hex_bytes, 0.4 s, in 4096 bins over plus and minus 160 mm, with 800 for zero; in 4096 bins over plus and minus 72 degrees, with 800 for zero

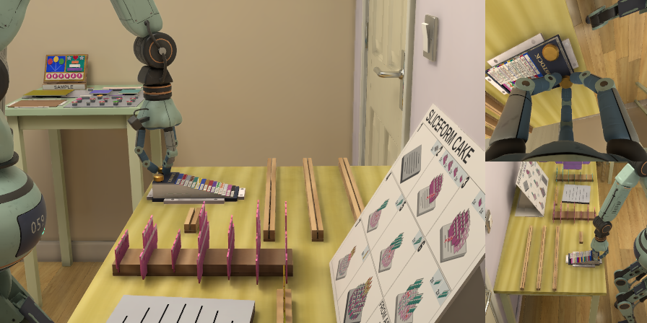R -182 404 1400, 1 100 0, -56 0 83, 17, tips 0 -17 146, 14 7 146, -14 9 146. Base. Camera 463, -1 27 96, 100 2 0

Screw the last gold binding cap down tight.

7FE8008058057FDD10FD48008157F27D87F07E581E7ED7EF800800800
